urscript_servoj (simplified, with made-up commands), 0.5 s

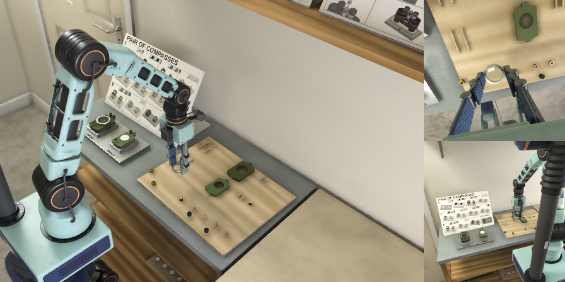R joints 11 15 11 122 -5 44 2, 420 -10 108, 0 -1 -100, 2 -100 1, 44. Torso joints 352. Base. Camera -271 -859 1147, 53 54 -65, 72 -69 2
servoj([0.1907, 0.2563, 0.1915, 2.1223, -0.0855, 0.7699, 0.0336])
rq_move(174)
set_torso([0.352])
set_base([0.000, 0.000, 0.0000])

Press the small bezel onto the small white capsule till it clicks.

servoj([-0.0525, 0.2888, 0.2673, 2.0809, -0.1086, 0.7897, 0.3559])
rq_move(198)
